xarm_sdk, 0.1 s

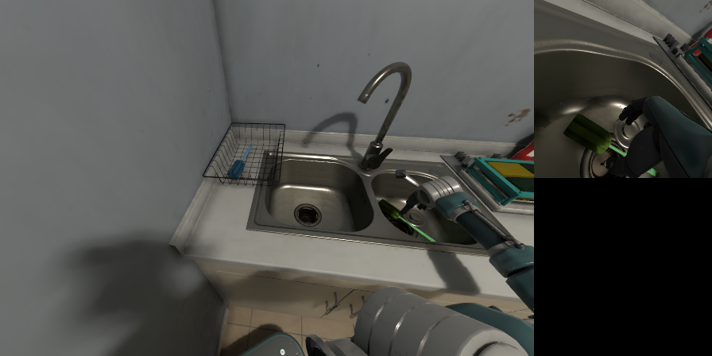R 274 -709 781, 8 2 -100, 22 -98 0, 62, tips 15 8 124, 23 85 125, 6 85 125, -10 41 67, -21 39 60. Base. Head -25 44. Camera 125 -41 1348, 65 -30 -70, -42 -91 0
arm.set_servo_cartesian([273.8, -708.9, 781.4, 179.9, -4.6, 12.7])
arm.set_gripper_position(547)
arm.move_thumb(14.8, 8.3, 124.4)
arm.move_index(23.5, 85.1, 125.1)
arm.move_middle(6.3, 85.1, 125.2)
arm.move_ring(-9.8, 40.5, 66.6)
arm.move_little(-20.9, 38.8, 59.9)
base.move(0.0, 0.0, 0.0)
head.move(-25.0, 44.0)

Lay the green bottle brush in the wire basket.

arm.set_servo_cartesian([281.6, -706.9, 772.8, 180.0, -4.6, 13.2])
arm.move_thumb(14.9, 8.0, 124.4)
arm.move_index(23.5, 85.2, 125.1)
arm.move_middle(6.2, 85.3, 125.2)
arm.move_ring(-9.9, 40.6, 66.5)
arm.move_little(-20.7, 38.7, 59.9)
